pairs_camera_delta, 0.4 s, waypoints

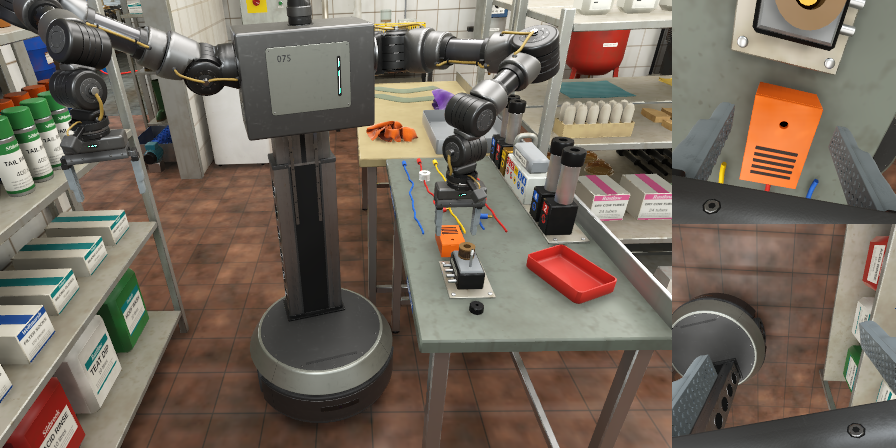R -466 -68 953, 4 86 50, -97 16 -20, 110. L 291 14 1120, 4 87 50, -100 3 3, 74. Base. Camera 660, -4 -86 -50

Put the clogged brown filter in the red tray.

R: position x=+0 y=+1 z=+0 | L: position x=+4 y=+3 z=-98 rotation rx=+0.2 ry=+0.1 rz=-0.1 grip=-24 | base forward=+0 left=+0 turn_left=+0.0
